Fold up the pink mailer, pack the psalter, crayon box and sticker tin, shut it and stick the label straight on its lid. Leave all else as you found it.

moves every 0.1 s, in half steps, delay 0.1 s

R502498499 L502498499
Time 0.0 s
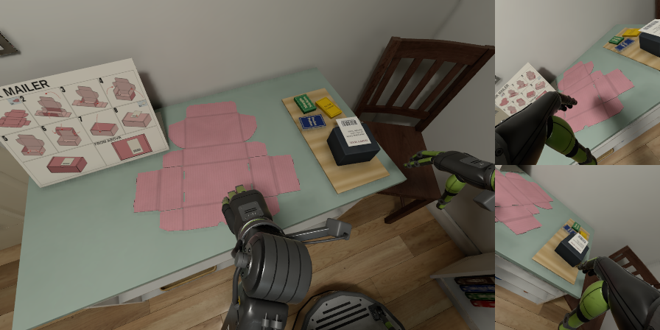C560 R612628310501600499470501595096t515488623i521606624m504606625r487607622l472604602e691606289 L503617284500600500530500405096t515512623i521394624m504394625r487393622l472396602e490614204

R502492499 L502492499
R502478499e500482500 L503478498e501482502
R503464498e502466499 L503464498e500464500
R503458498e502458499 L502458499e499458498
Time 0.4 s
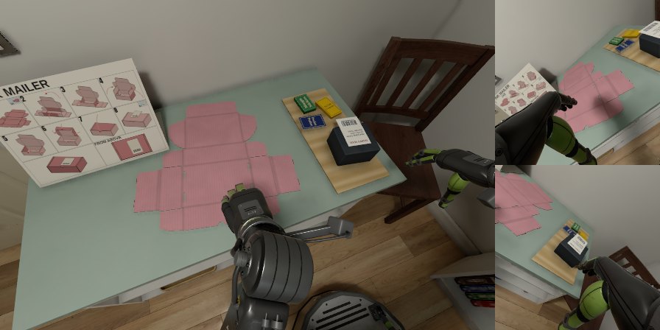C560 R612623310501600499470501595096t515488623i521606624m504606625r487607622l472604602e691602289 L503613284501600500530500405096t515512623i521394624m504394625r487393622l472396602e490610204

R503468498e500466500 L502466499e500466500
R502478499e500480500 L502476499e500480500
hold
hold
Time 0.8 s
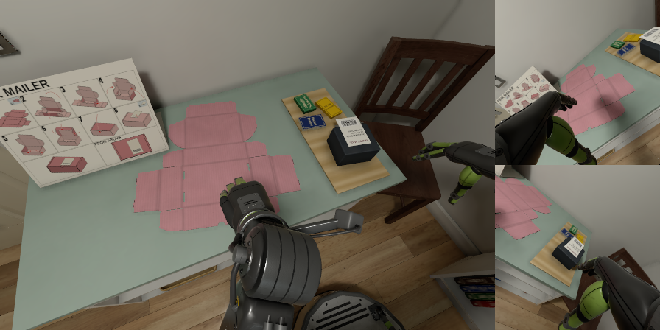C560 R612619310501600499470501595096t515488623i521606624m504606625r487607622l472604602e691597289 L503608284501600500530500405096t515512623i521394624m504394625r487393622l472396602e490605204

hold
L503496498
hold
B501503500
B503510501
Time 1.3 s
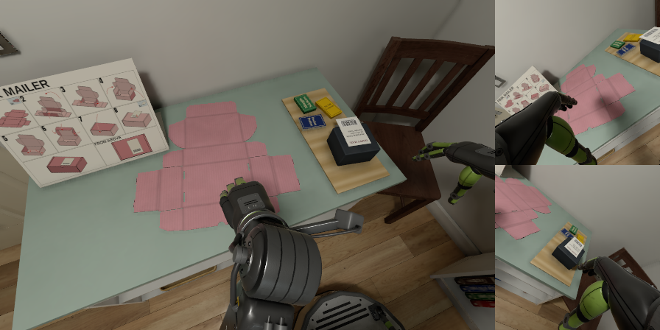C560 R612619310501600499470501595096t515488623i521606624m504606625r487607622l472604602e691597289 L503608284500600500530500405096t515512623i521394624m504394625r487393622l472396602e489605204

B506519502
B510528503
B513537503
B515545504
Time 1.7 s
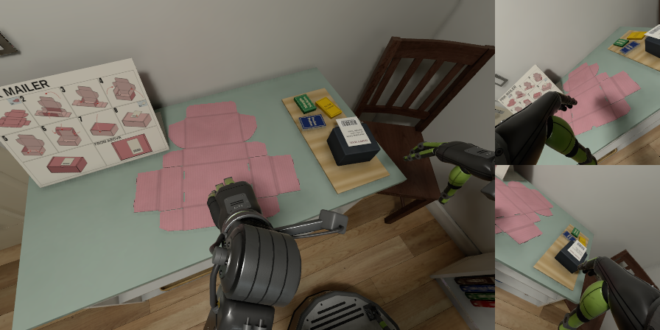C560 R602619310500600499469501595096t515488623i521606624m504606625r487607622l472604602e677597290 L493608284500600500531500405096t515512623i521394624m504394625r487393622l472396602e477605203

B516550504
B518555505
R502498496 B519559505
B520560505
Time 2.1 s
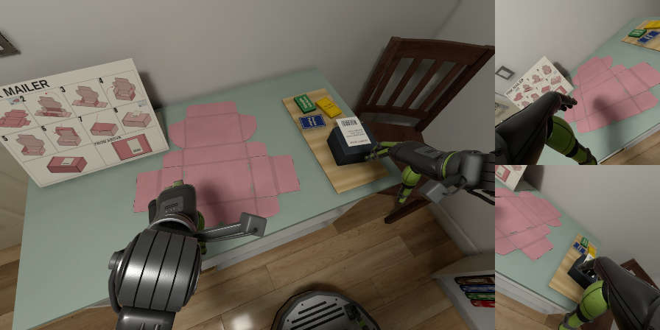C560 R576619310501600499468501595096t515488623i521606624m504606625r487607622l472604602e651597291 L468608282500600500532500405096t515512623i521394624m504394625r487393622l472396602e452605201

B520561506
B519559506
B518556505
B517552504
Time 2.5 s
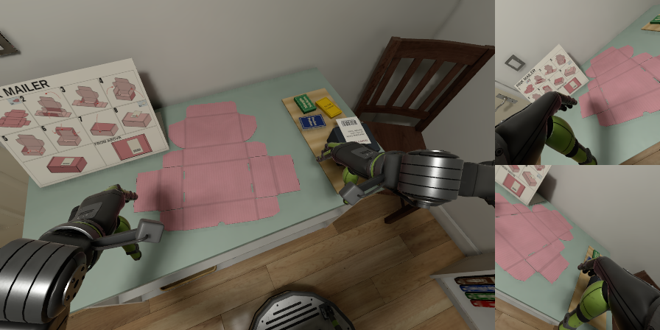C560 R545619309501600499466501594096t515488623i521606624m504606625r487607622l472604602e622597292 L437609280501600500534499406096t515512623i521394624m504394625r487393622l472396602e424605199

B516546504
L506496499 B513539504
B510532503
B508523502
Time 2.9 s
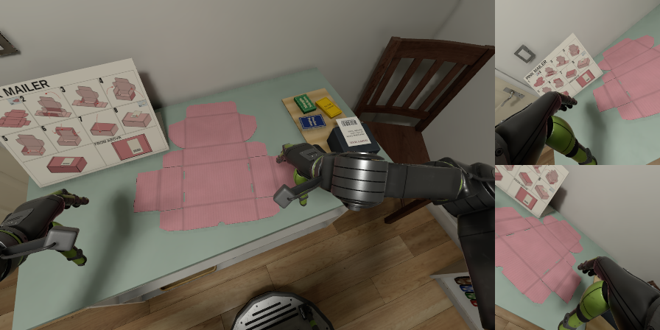C560 R523619309501600499465501594096t515488623i521606624m504606625r487607622l472604602e602597292 L416609278501600500535499406096t515512623i521394624m504394625r487393622l472396602e405605197

B505514501
hold
hold
hold
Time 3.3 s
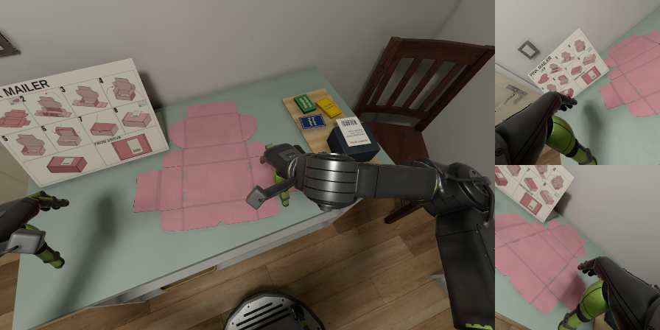C560 R518619309501600499465501594096t515488623i521606624m504606625r487607622l472604602e599597292 L410608277501600500535500406096t515512623i521394624m504394625r487393622l472396602e401605197

hold
hold
hold
hold
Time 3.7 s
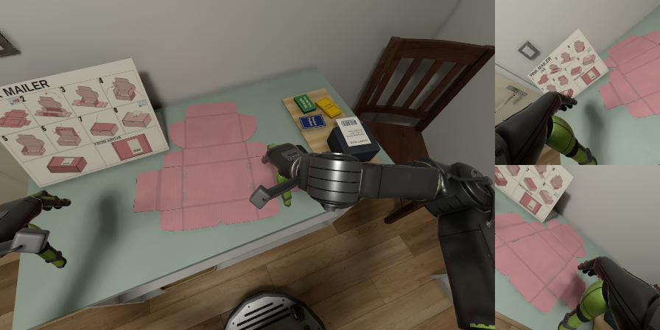C560 R518619309501600499465501594096t515488623i521606624m504606625r487607622l472604602e598597292 L411608277501600500535500406096t515512623i521394624m504394625r487393622l472396602e401605196

hold
hold
R502498499
R497500499499500503500
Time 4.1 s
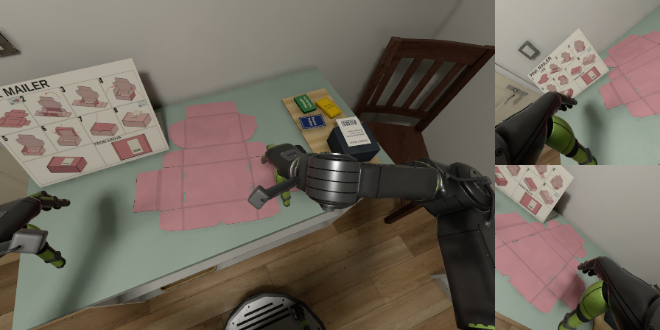C560 R518619309501600499465501594096t515488623i521606624m504606625r487607622l472604602e598597292 L411608277501600500535500406096t515512623i521394624m504394625r487393622l472396602e401605196

R494500497497500506500
R488502495494500510500
R484504496492502514500e502504499
R478504494489502518500e502504499
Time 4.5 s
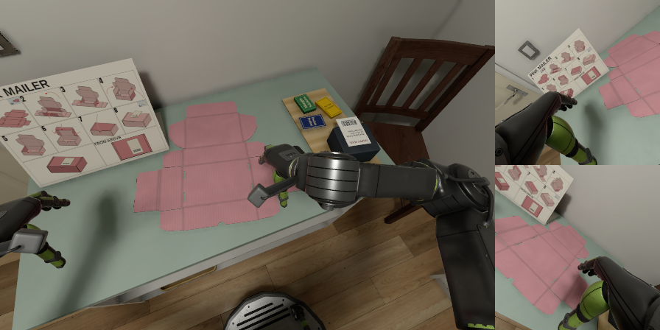C560 R516620308497600497465502594096t515488623i521606624m504606625r487607622l472604602e598598292 L411608277501600500535500406096t515512623i521394624m504394625r487393622l472396602e401605196

R474502495487502521500e503510498
R468502493483504526500e501514497
R464502493479504528500e501516497
R460500491477506532500e505516497
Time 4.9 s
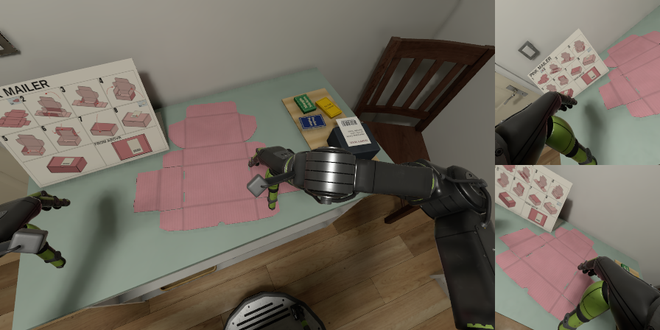C560 R508621306478596485467507594096t515488623i521606624m504606625r487607622l472604602e598601292 L411608277501600500535500406096t515512623i521394624m504394625r487393622l472396602e401605196

R458496492474508536500e507516496
R457490493472510539500e509520495
R455484494468510544500e506522494
R456480496464512546500e508524493
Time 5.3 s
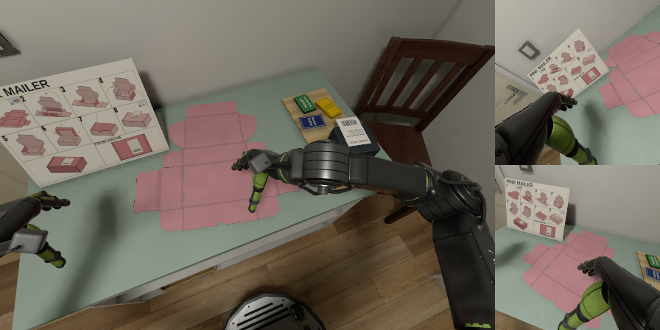C560 R496619304451582469469518594096t515488623i521606624m504606625r487607622l472604602e599605291 L411608277501600500535500406096t515512623i521394624m504394625r487393622l472396602e401605196

R459474501461514548500e505526493
R460466507457516550500e505524493
R465460516454518552500e505524493
R469456523453518555500e504528491
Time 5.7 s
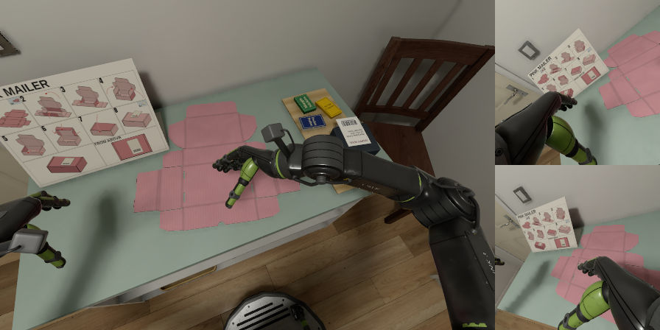C560 R485612305423546456470535589096t515488623i521606624m504606625r487607622l472604602e600610289 L411608277501600500535500406096t515512623i521394624m504394625r487393622l472396602e401605196

R476454530453520558500e503534489
R483454538452520560500e497536488
R489458545454520559500e495540487
R496464553455520561500e488546484
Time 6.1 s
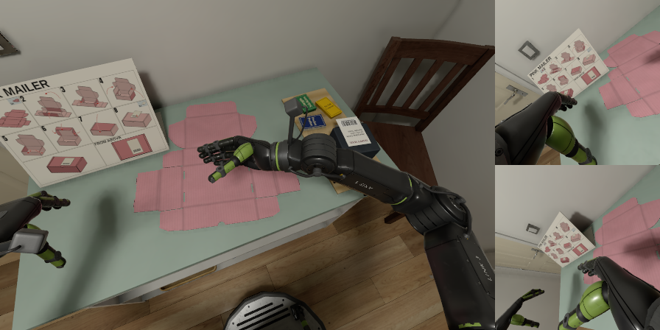C560 R479600313408492462464551578096t515488623i521606624m504606625r487607622l472604602e600617287 L411608277501600500535500406096t515512623i521394624m504394625r487393622l472396602e401605196

R504474555458520564500e483552482
R512484556463522563500e478556478
R521494555465524562500e473558474
R529500550465524562500e472556472
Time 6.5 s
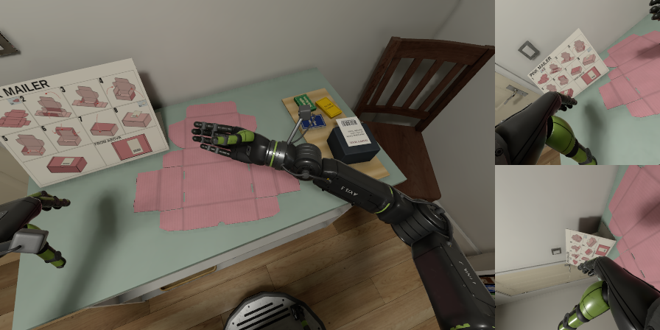C560 R481593327420442486450553568096t515488623i521606624m504606625r487607622l472604602e596629282 L411608277501600500535500406096t515512623i521394624m504394625r487393622l472396602e401605196

R539506547464522565500e472552472
R550512547461524564500e473544474
R563512544458522566500e478534478
R575516549452522569500e485520486
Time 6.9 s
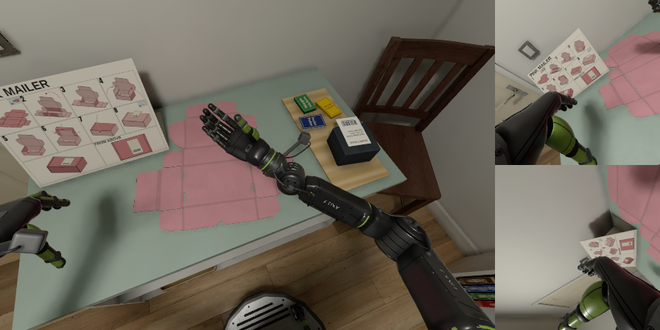C560 R491594339457412520438545564096t515488623i521606624m504606625r487607622l472604602e591638277 L411608277501600500535500406096t515512623i521394624m504394625r487393622l472396602e401605196

R583522551449522571500e491506496
R587530551445522569500e498496504
R586544549443520565500e503488510
R581558543442520559500e505482513
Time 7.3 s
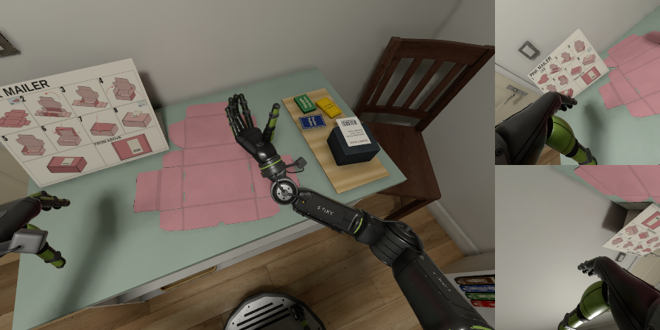C560 R511601352509419558427534560096t515488623i521606624m504606625r487607622l472604602e590638277 L411608277501600500535500406096t515512623i521394624m504394625r487393622l472396602e401605196

R575568533442522555500e505480513
R567576524442524552500e504480514
R560582516446526550500e502480515
R552582507449526551500e502480515
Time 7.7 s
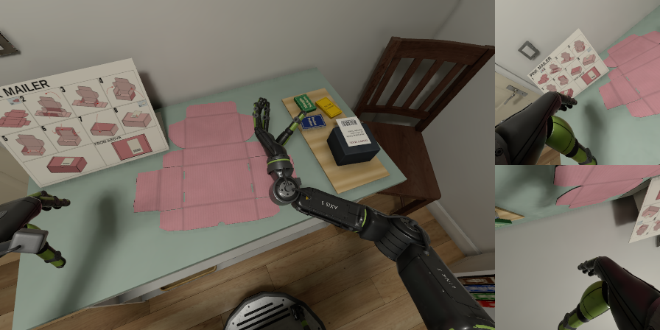C560 R529619360547462579425529559096t515488623i521606624m504606625r487607622l472604602e592634280 L411608277501600500535500406096t515512623i521394624m504394625r487393622l472396602e401605196

R546578499450526552500e502478515
R538572494452526556500e501478513
R528564493455528558500e498478513
R517554490461530560500e496478514
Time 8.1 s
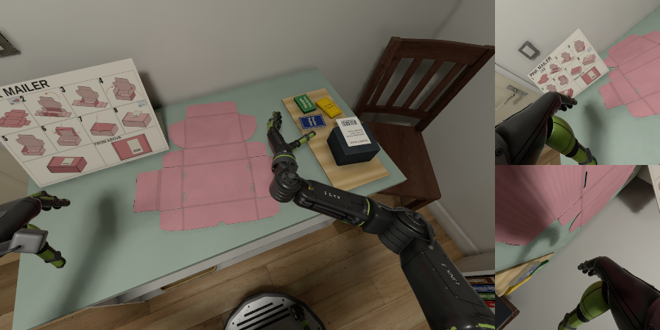C560 R538639359568514572427522565096t515488623i521606624m504606625r487607622l472604602e592629283 L411608277501600500535500406096t515512623i521394624m504394625r487393622l472396602e401605196

R509546488465532562500e498478513
R502536487467532563500e498480513
R493524488469532562500e497480511
R487518486473534557500e494482510
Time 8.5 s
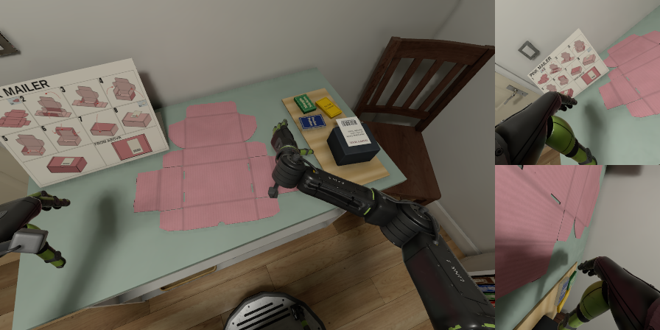C560 R540649356566557549436510576096t515488623i521606624m504606625r487607622l472604602e592626285 L411608277501600500535500406096t515512623i521394624m504394625r487393622l472396602e401605196

R483508487476534554500e494482510
R481504488478530550500e498484508
R482498489480530544500e498484508
R482496489480530542500e497486506
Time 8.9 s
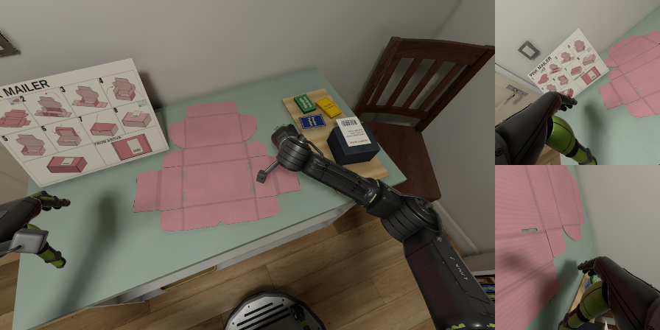C560 R534654352542589517456503590096t515488623i521606624m504606625r487607622l472604602e592621287 L411608277501600500535500406096t515512623i521394624m504394625r487393622l472396602e401605196

R480492489482526536500e496488505
R482490489484524532500e496490505
R485490490486522527500e498492504
R489490493488518523500e499490505
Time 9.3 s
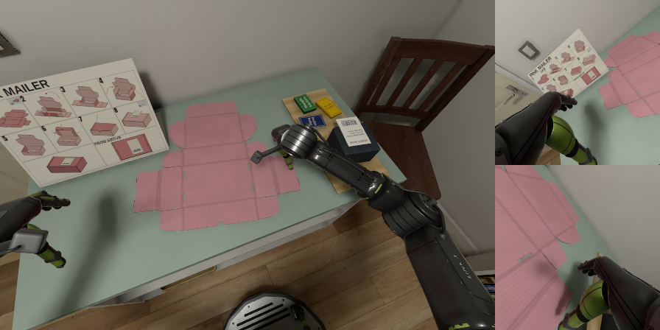C560 R529653349518598498475506597096t515488623i521606624m504606625r487607622l472604602e591619288 L411608277501600500535500406096t515512623i521394624m504394625r487393622l472396602e401605196

R490490494490516519500e498492504
R493492495490512515500e497496502
R493492495493508511500e497496502
R495494496495506507500e498496501
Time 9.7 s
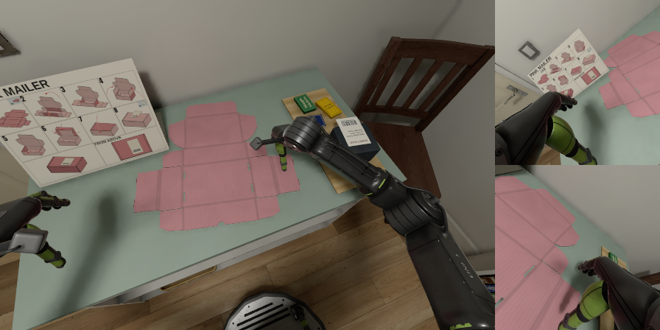C560 R526651348504599489484511598096t515488623i521606624m504606625r487607622l472604602e591618289 L411608277501600500535500406096t515512623i521394624m504394625r487393622l472396602e401605196

hold
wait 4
R503496498
hold
R503496498
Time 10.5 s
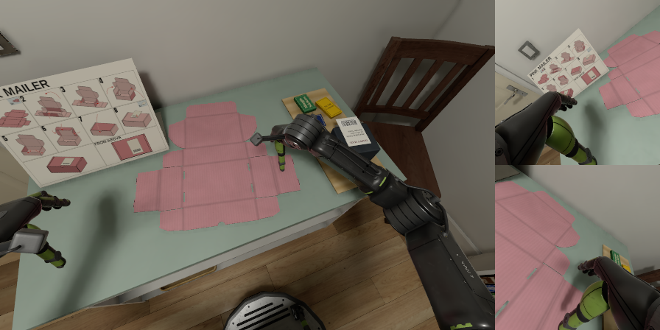C560 R526651347502599488486512598096t515488623i521606624m504606625r487607622l472604602e591617289 L411608277501600500535500406096t515512623i521394624m504394625r487393622l472396602e401605196

hold
hold
L512496541497504499500
L524496585496508500500
L533498604496510500500
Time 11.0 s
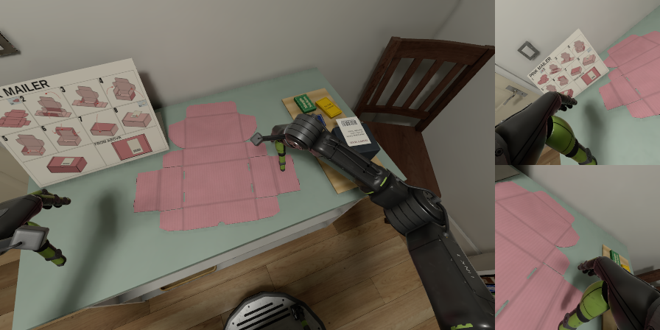C560 R526650347502599488486512598096t515488623i521606624m504606625r487607622l472604602e591617289 L412608283501600498533498406096t515512623i521394624m504394625r487393622l472396602e404604206

L532504602496510500500
L529518594496510500500
L526534589497510499500
L522552582497510499500
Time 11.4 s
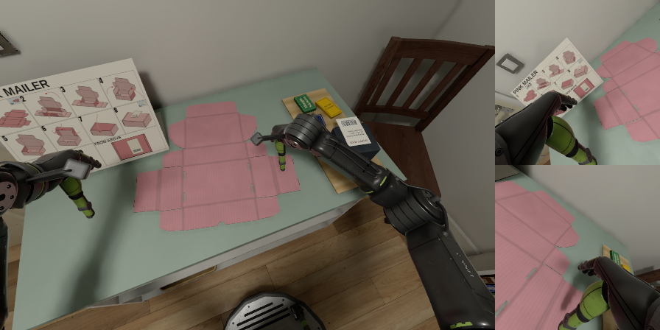C560 R526651348502599488486512598096t515488623i521606624m504606625r487607622l472604602e591617289 L418612305502600494526494404096t515512623i521394624m504394625r487393622l472396602e414602224

L520564574497508499500
L520572570497508499500
L518576566496510500500
L516578563497510499500
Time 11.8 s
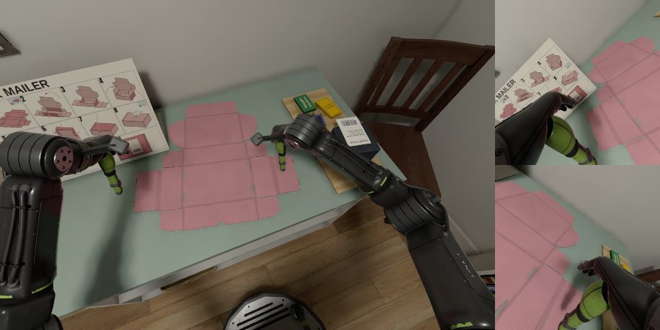C560 R526651347502599488486512598096t515488623i521606624m504606625r487607622l472604602e591617289 L423626321502599490519490402096t515512623i521394624m504394625r487393622l472396602e423605234

L515582558498508501500
L512590544
L508590525500502500500
L503558510
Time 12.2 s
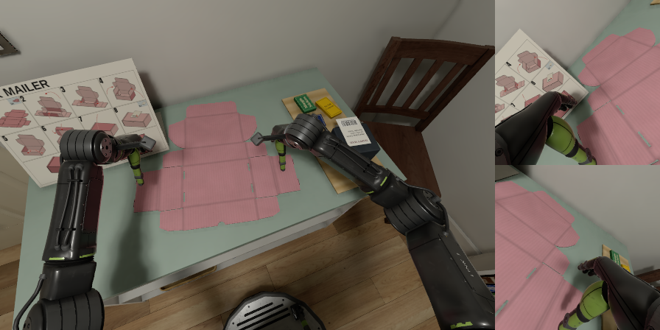C560 R526651348502599488486512598096t515488623i521606624m504606625r487607622l472604602e592617289 L425646332502599487514487402096t515512623i521394624m504394625r487393622l472396602e433608241

L500518500503500501500
hold
hold
hold
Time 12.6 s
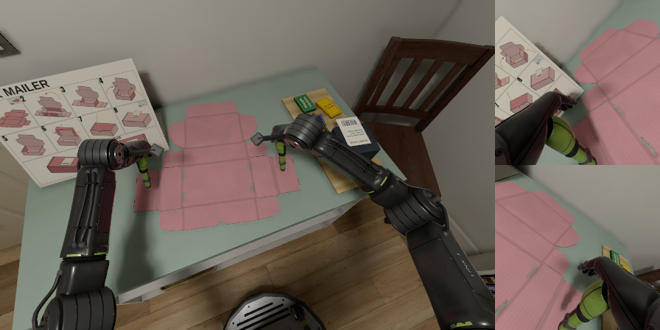C560 R526651347502599488486512598096t515488623i521606624m504606625r487607622l472604602e592617289 L426651333502599488514488402096t515512623i521394624m504394625r487393622l472396602e433609240

hold
hold
L502496496
hold
hold
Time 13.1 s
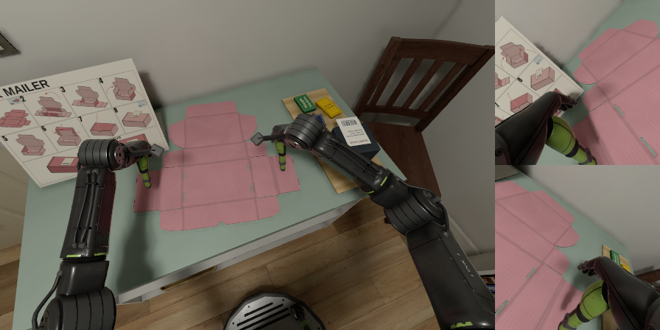C560 R526651347502599488486512598096t515488623i521606624m504606625r487607622l472604602e592617289 L426650333502599488514488402096t515512623i521394624m504394625r487393622l472396602e433609240

hold
R499530491 L497528488
R500560484 L497554479
R500562484 L498554480
R499544491 L500536488
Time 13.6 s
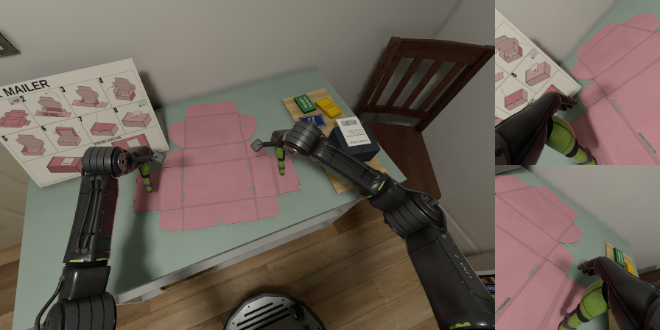C560 R526659345502599488486513598096t515488623i521606624m504606625r487607622l472604602e593622286 L425658331501599488514488402096t515512623i521394624m504394625r487393622l472396602e431615237

R500532493 L503524494
R500522496 L503518494
R501520495 L502510496
R501518495
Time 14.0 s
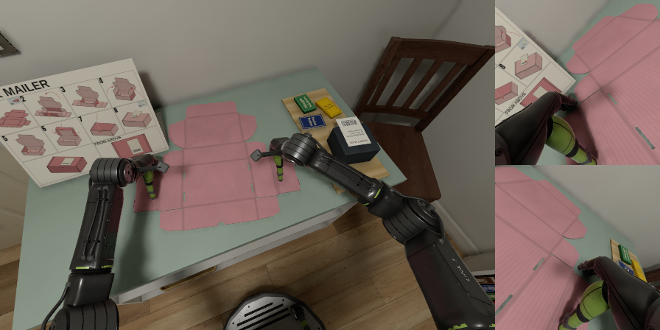C560 R525664345501600490486510599096t515488623i521606624m503606624r487607622l472604602e593624285 L426663329502599488514488402096t515512623i521394624m504394625r487393622l472396602e432618236

hold
L500502500
R501514495493500500500m501501502
R501506486 L501500495
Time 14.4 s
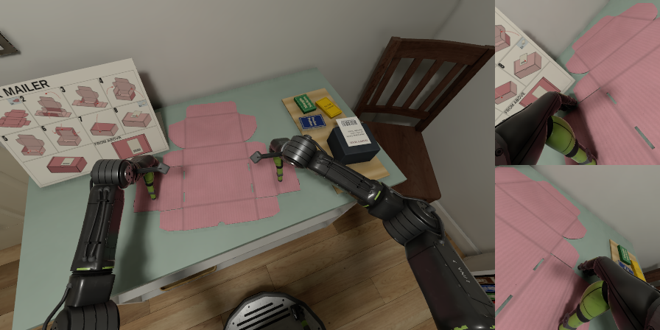C560 R525664345501600491486509599096t515488623i521606624m503606624r487607622l472604602e593624285 L426664329501599489514489402096t515512623i521394624m504394625r487393622l472396602e432618236

R501498474 L506498487
R516498460 L522498471m500499500e476514475
R535498449m501495502 L536498454
R547500445e555500484 L544498444m500501501
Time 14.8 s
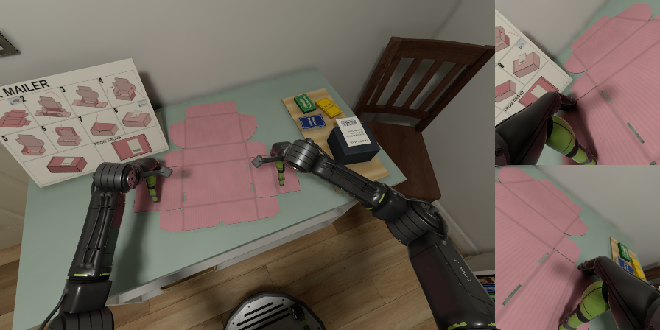C560 R529663338502599490486510598096t515488623i521606624m505610625r487607622l472604602e599626283 L430663324501599489514489402096t515512623i521394624m504391625r487393622l472396602e427621230

R547500445m500494501 L544498444m500502501
R541502444 L538498443m500503501
R534502443m500495500 L533500441
R528502440 L524502438m501503500
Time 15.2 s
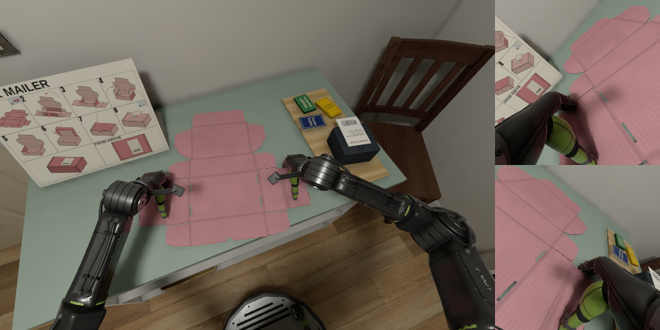C560 R537663326501599489486511598096t515488623i521606624m505607626r487607622l472604602e610626279 L438663312501599489514489402096t515512623i521394624m503392625r487393622l472396602e422626221

R519502441497498499500m499496500 L517502434497498499500m501503500
R507502457497492499500 L512502433497492499500
R498502476497488499500 L506500431497486499500m500503501
R493502488497484499500 L502500432497482499500
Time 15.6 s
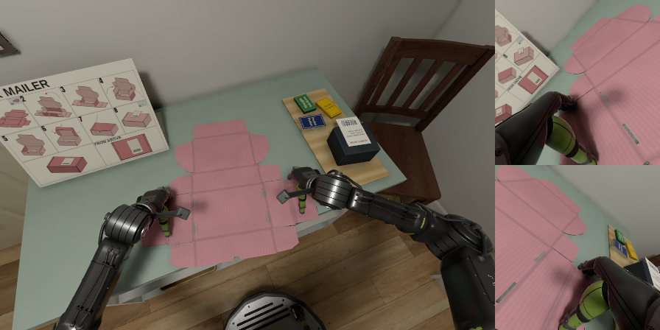C560 R539663317502599489481511598096t515488623i521606624m504605625r487607622l472604602e615626276 L441663298502599489519489403096t515512623i521394624m505393625r487393622l472396602e417630211

R491500492497482499500 L502502432499482498500
R488500491497482499500m501499501 L503502433499482498500
R486502487497482499500 L503502433497482499500
R488502472497486499500m501500501 L500502433497488499500
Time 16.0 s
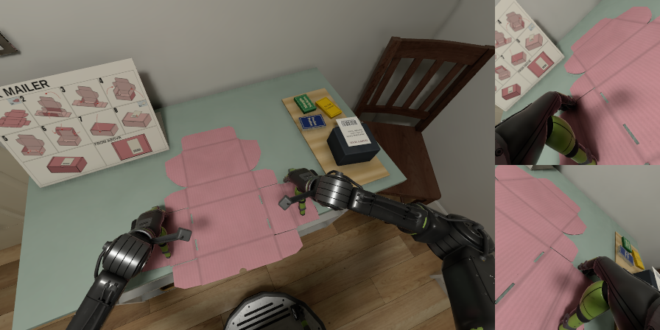C560 R537663316504599489468511594096t515488623i521606624m503605625r487607622l472604602e615626276 L442663284503599490532489406096t515512623i521394624m504394625r487393622l472396602e414631200

R491496457497492499500m501500500 L500498437496492498500e479490457
R481472463500494500500 L497478463494494490500
R467446475503494501500m501499500 L496458493491492480500
R449454465504492502500m500501500 L492450509489490474500m500499500
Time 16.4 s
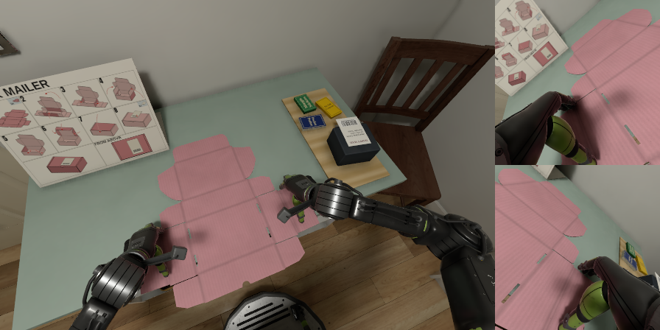C560 R532657309504599491463510592096t515488623i521606624m504605625r487607622l472604602e613626278 L442659276511598487537484408096t515512623i521394624m504396626r487393622l472396602e410629196

R436482445504492502500e447510520 L493456511490490471500
R430496432504494502500 L492458509492490470500m500498499
R431500429504494502500 L492460509492490470500
R431500429504494502500 L490460510490490471500
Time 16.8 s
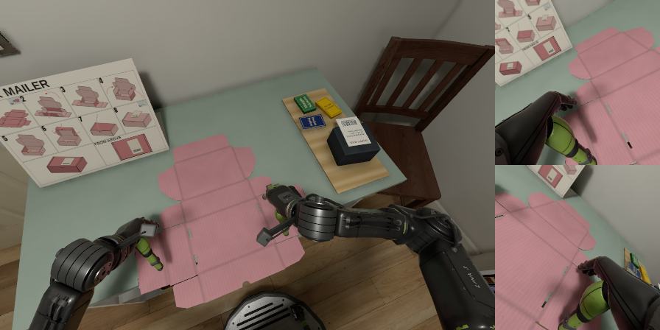C560 R517656296503600494458507591096t515488623i521606624m504606626r487607622l472604602e599630281 L441649279535592482538469413096t515512623i521394624m504394625r487393622l472396602e410626199

R430500432504494502500 L488462512490490471500
R430500432505494501500 L485462514492488470500
R430500432505492501500 L485464514492488470500
R430500432504492502500e417510493 L483464515490490471500
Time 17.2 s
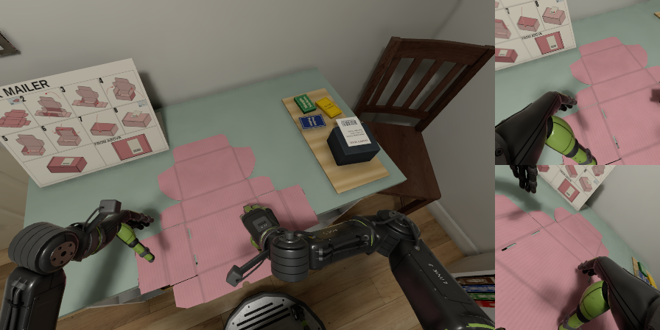C560 R501656281502600498454503589096t515488623i521606624m504606626r487607622l472604602e581634281 L438641282557580480537454419096t515512623i521394624m504394625r487393622l472396602e410624204

R433504433504494502500e419504492 L483466515490490471500
R439516438505494504500e432496495 L483466515491488473500
R448528447504494502500e448496493 L484470512492490475500
R472518468e471500494 L492478507495494484500
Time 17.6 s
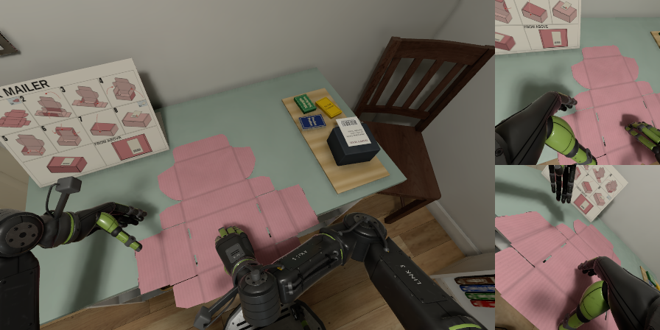C560 R487660268500600501450499586096t515488623i521606624m504606626r487607622l472604602e565634279 L434634285574564480532441426096t515512623i521394624m504394625r487393622l472396602e411622208

R494506490501498502500 L501492502499498494500
hold
hold
hold
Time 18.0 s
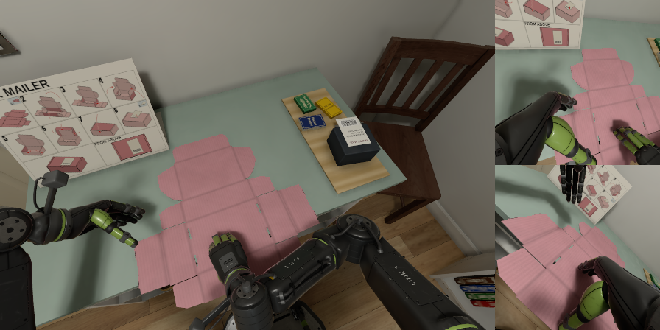C560 R486661267499600501449499586096t515488623i521606624m504606626r487607622l472604602e565634279 L435633286576562480530440426096t515512623i521394624m504394625r487393622l472396602e411622209

hold
R478508494 L488502500496494486500
R460518491 L475508501491490473500
R470522492 L469512499491488468500
R491520496503500501500 L472512500493488467500
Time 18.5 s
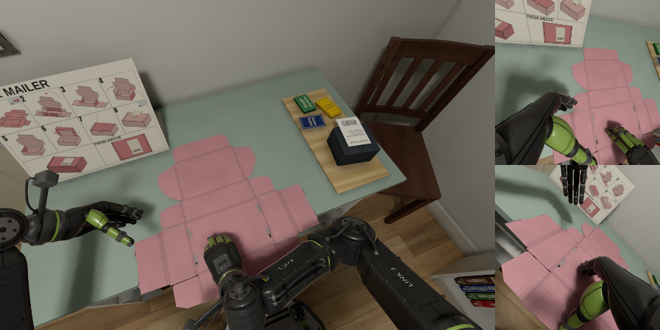C560 R481663266500600501449499586096t515488623i521606624m504606626r487607622l472604602e560636277 L431634286584551482526433430096t515512623i521394624m504394625r487393622l472396602e412623208

R504514495516500507500 L476514502493488467500
R508516493528500512500m501501500 L480518505490490467500
R506516494533500513500e501506497 L483520507490490467500
R506516494533500513500e498504497 L490522510491488468500
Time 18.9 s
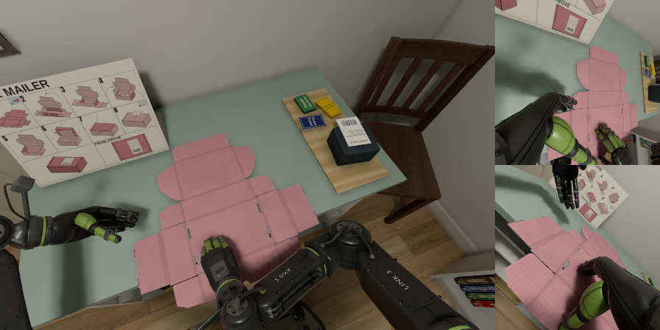C560 R480666265493598516450483585096t515487623i521606624m504606625r487607622l472604602e560637276 L426637287596526488513423437096t515512623i521394624m504394625r487393622l472396602e414624210

R506516494535500512500e497506495 L495522512491488468500
R504516495532500511500e495506491 L501522513493488467500
R503510498518500508500m500501501 L504522511493488467500
R503506501506500503500 L512520512492488470500
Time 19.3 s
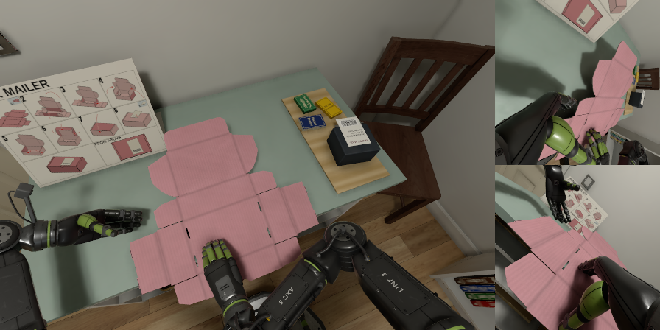C560 R480668265485591540452458577096t515488623i521606624m504607625r487607622l472604602e560638275 L425641290600500496498418443096t515512623i521394624m504394625r487393622l472396602e417627214

R503504501 L544512520494492482500
Rt501501500 L578502531497498495500
L596496534
L594494531
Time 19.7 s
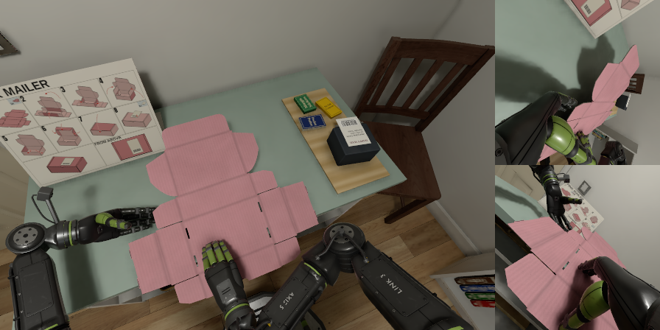C560 R480668265484590541453457577096t515488623i521606624m504607626r487607622l472604602e560638275 L436643295599489500491417445096t515512623i521394624m504394625r487393622l472396602e423634214

L576486519
R501502502496500498500 L548480507503500501500
R500502504487500494500 L523488503510504501500
R501500506475500489500m501500500 L506502503515510503500
